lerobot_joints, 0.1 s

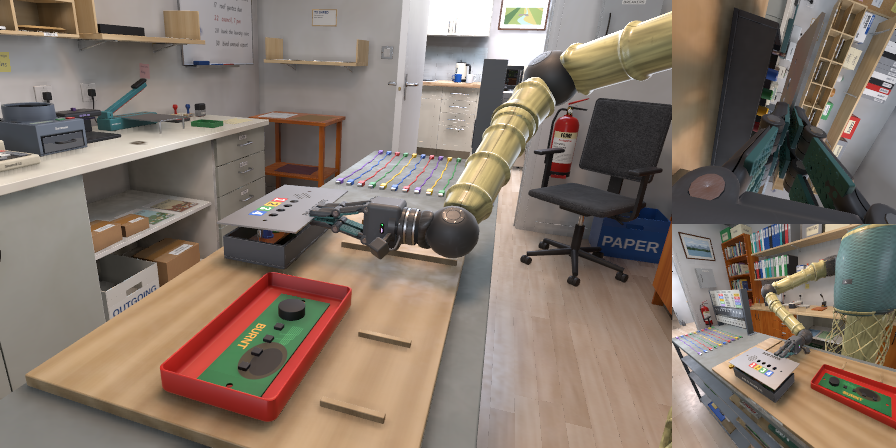R joints 73 28 61 110 -37 76 28, 742 55 94, 95 33 -1, 1 0 100, 3. Torso joints 743. Camera 235 671 367, 57 -74 -34, -78 -62 3
{"j1.pos": 72.9, "j2.pos": 28.2, "j3.pos": 61.0, "j4.pos": 110.2, "j5.pos": -36.9, "j6.pos": 76.1, "j7.pos": 28.0, "grip.pos": 3, "t1.pos": 742.8}

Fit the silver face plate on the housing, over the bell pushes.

{"j1.pos": 72.4, "j2.pos": 27.1, "j3.pos": 60.9, "j4.pos": 108.0, "j5.pos": -37.5, "j6.pos": 75.7, "j7.pos": 28.8, "grip.pos": 0, "t1.pos": 743.0}
